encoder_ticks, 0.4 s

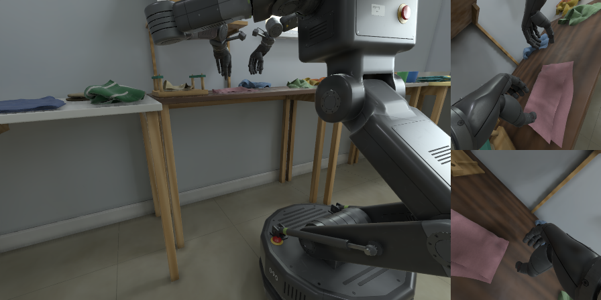R joints 119 20 -115 91 -107 55 -109, 601 -35 879, 0 0 -100, 99 16 0, 47, tips 15 16 125, 21 78 126, 4 78 125, -13 78 122, -28 80 109. L joints 78 59 -69 116 62 -51 25, 535 170 863, 18 -11 -98, -80 56 -21, 47, tips 15 -15 125, 21 -78 125, 4 -78 126, -12 -78 121, -28 -80 109. Torso joints 187. Base. Camera -452 625 848, 87 -38 -32, -41 -91 -3
3407,2281,734,3088,826,2669,813,47,15,16,125,21,78,126,4,78,125,-13,78,122,-28,80,109,2936,2718,1261,3363,2752,1466,2336,47,15,-15,125,21,-78,125,4,-78,126,-12,-78,121,-28,-80,109,187,0,0,2048

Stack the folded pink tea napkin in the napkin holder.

3435,2363,724,3161,813,2688,833,47,15,16,124,21,78,126,4,78,125,-13,78,121,-28,79,110,2982,2659,1255,3252,2989,1432,2018,47,15,-15,124,21,-78,125,4,-77,125,-12,-78,121,-28,-80,109,187,0,0,2048
